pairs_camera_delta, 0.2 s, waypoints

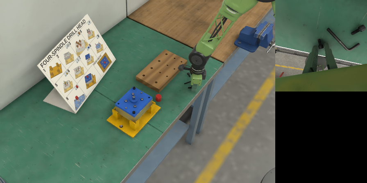R 288 -12 1609, 0 65 76, 13 -75 65, 21. Base. Camera 1202, 0 -66 -75

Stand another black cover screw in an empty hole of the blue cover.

position x=+0 y=+0 z=+1 grip=-21 | base forward=+0 left=+0 turn_left=+0.0
